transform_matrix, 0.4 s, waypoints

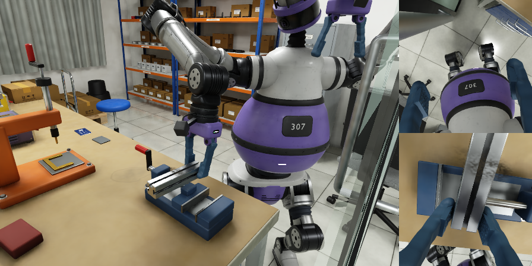R 502 -397 136, 9 -11 -99, -77 -63 0, 29. L 375 -32 394, 0 0 -100, 0 -100 0, 100. Camera 1029 -427 445, -92 6 -38, 6 100 2
right matrix: 0.628 -0.773 0.089 0.502 -0.765 -0.634 -0.112 -0.397 0.143 0.002 -0.990 0.136; gripper: 0.029
left matrix: 1.000 0.001 -0.001 0.375 0.001 -1.000 -0.001 -0.032 -0.001 0.001 -1.000 0.394; gripper: 0.100

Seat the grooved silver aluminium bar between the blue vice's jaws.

right matrix: 0.698 -0.710 0.094 0.485 -0.703 -0.704 -0.101 -0.345 0.138 0.004 -0.990 0.136; gripper: 0.000
left matrix: 1.000 0.001 0.000 0.375 0.001 -1.000 -0.001 -0.032 0.000 0.001 -1.000 0.394
